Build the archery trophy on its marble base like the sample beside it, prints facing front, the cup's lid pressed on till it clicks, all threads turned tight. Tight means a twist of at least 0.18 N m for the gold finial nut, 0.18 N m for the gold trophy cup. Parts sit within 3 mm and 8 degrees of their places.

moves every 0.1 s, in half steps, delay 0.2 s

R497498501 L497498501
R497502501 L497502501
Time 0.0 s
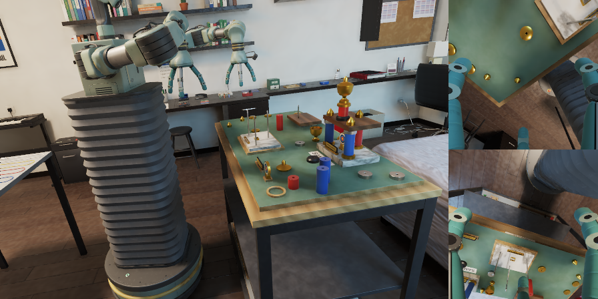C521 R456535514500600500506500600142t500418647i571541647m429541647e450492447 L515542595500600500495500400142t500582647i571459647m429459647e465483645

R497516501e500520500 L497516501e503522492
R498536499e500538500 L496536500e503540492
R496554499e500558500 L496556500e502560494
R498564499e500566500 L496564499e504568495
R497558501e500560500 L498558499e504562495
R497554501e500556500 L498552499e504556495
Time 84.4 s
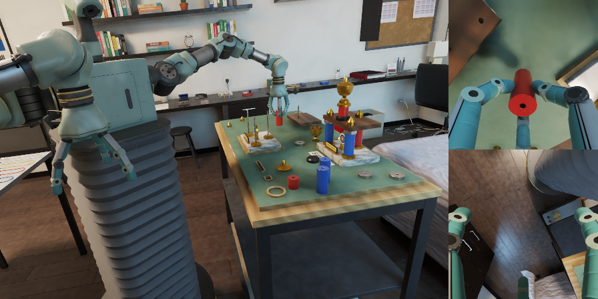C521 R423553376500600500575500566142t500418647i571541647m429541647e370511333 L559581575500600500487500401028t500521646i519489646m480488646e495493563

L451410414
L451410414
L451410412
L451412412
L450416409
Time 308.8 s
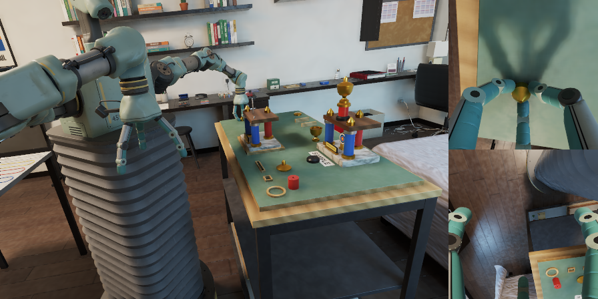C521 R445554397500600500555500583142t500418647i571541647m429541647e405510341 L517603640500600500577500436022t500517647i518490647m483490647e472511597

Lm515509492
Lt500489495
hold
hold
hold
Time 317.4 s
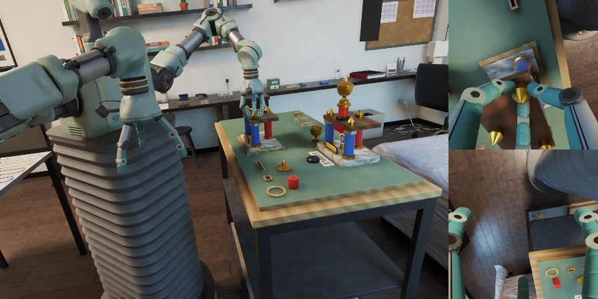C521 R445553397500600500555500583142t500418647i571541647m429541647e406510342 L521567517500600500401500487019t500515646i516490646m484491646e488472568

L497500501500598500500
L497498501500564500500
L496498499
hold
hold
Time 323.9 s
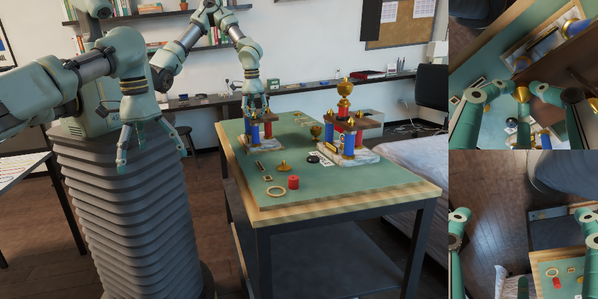C521 R445554397500600500555500583142t500418647i571541647m429541647e406510342 L522567517500600500519500598021t500517646i516490647m483491647e487465561

L498496499500642500500
L498496499500642500500t500488494i481511489m518508490
L498496499500642500500t500489495i484510491m517506492
L498496499501642498500t500488494i482511489m519507490
L496494499501640498500t500489495i484511491m517506491
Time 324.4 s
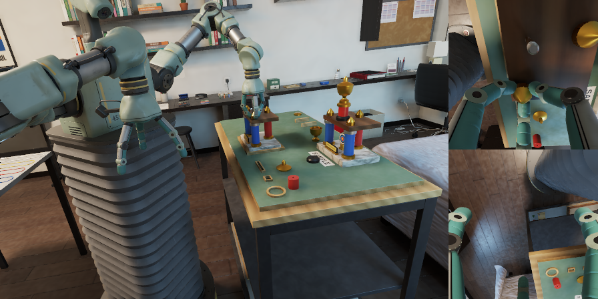C521 R445554397500600500555500583142t500418647i571541647m429541647e406510342 L523567517500600500593500536020t500517646i516490647m483492646e488468564

L496494499501642498500
L496494499500640500500
L496496500500642500500
L496496500500640500500
L496494500500642500500
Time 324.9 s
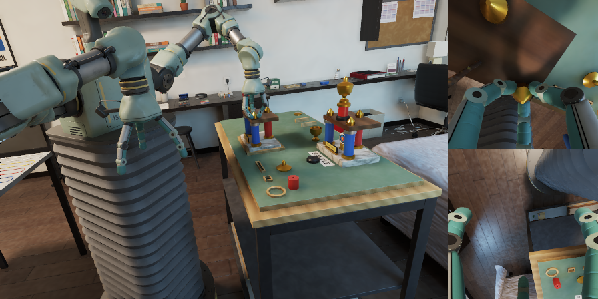C521 R446554397500600500555500583142t500418647i571541647m429541647e406510342 L522567517500600500580500440020t500517646i516490647m484492646e488470566

L496494500502642501500t500487494i482511490m519507490
L497494501500642500500t500489495i484510491m517505492
L497496501500640500500t500488494i482510490m518506491
L497494501500640500500t500486493i480511489m520507489
L497494501501642498500t500485492i479512487m522508487
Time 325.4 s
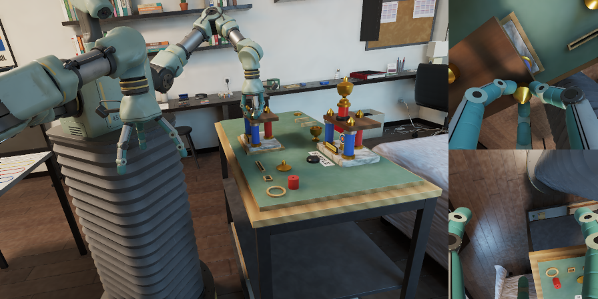C521 R446554397500600500555500583142t500418647i571541647m429541647e406510342 L522567517500600500490500400020t500517646i516491647m484492646e488472567

L497494501500642500500t500484492i478513487m523508487
L497494501500642500500
L497494501500640500500i478513486
L497494501500640500500
L497494501500642500500
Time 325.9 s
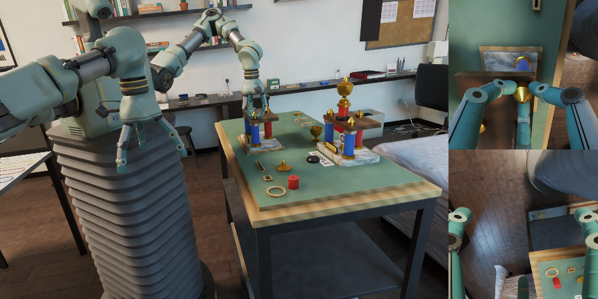C521 R445554397500600500555500583142t500418647i571541647m429541647e406510342 L522567517500600500410500456020t500517646i516491647m484492646e488473568

L497494501500634500500
L497494501501596498500t500486493i479511488m521507489
L498494499501552498500t500488494i481510490m519506490
Lt500489495i483509491m517505492
hold
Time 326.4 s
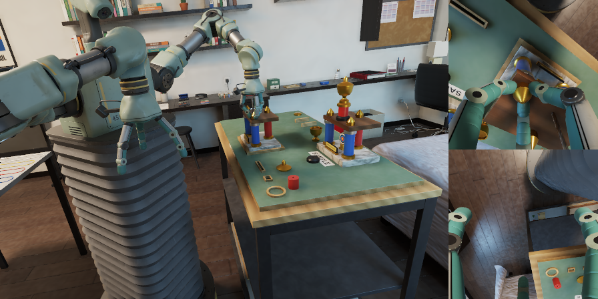C521 R446554397500600500555500583142t500418647i571541647m429541647e406510342 L522567517500600500409500542020t500517646i516491647m484491646e488474569

hold
Lt500491496i486507493m514504493
Lt500497499i495503498m505502498
Lt500501500i501500500m499500500
Lt500502500i502499500m498499500
Lt500503500i503498500m497498500
Lt500503500i503498500m497497500
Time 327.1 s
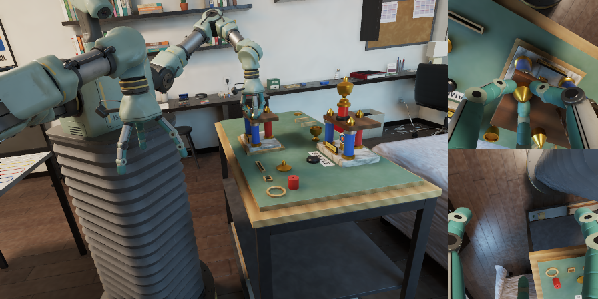C521 R445554397500600500555500583142t500418647i571541647m429541647e406510342 L522567517500600500411500546024t500519647i518490647m482491647e488473569

Lt500505500i504497500m497497500
hold
Lm498499500
hold
L496496500
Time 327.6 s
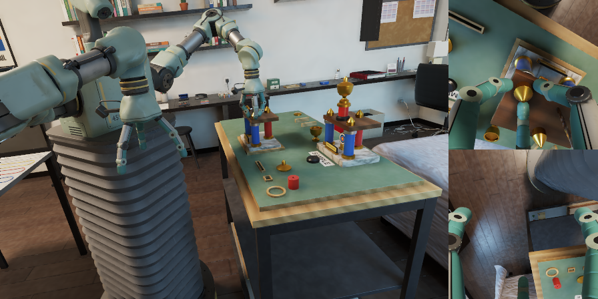C521 R445554397500600500555500583142t500418647i571541647m429541647e406510342 L522567517500600500411500545035t500525647i522487647m478488647e488473569

L496490500
L496486500500492500500i499500499
L497486501500456500500
L498490499500412500500
L498494499500376500500
L496496499500362500500
L496498499500360500500
